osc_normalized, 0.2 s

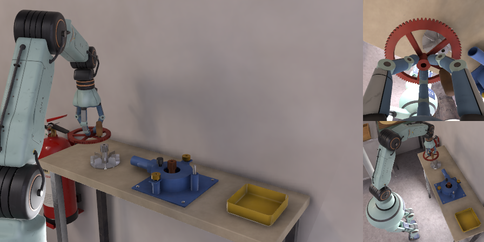R 454 260 126, 0 0 -100, 0 -100 0, 19, tips 0 -18 146, 15 9 146, -15 9 147. Base. Camera -453 -739 606, 78 53 -32, 56 -83 0

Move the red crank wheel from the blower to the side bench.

[-0.020, 0.303, -0.070, 0.000, 0.000, 0.000, 0.94, 0.000, 0.000, 0.000, 0.000, 0.000, 0.000, 0.000, 0.000, 0.000, 0.000, 0.000, 0.000]
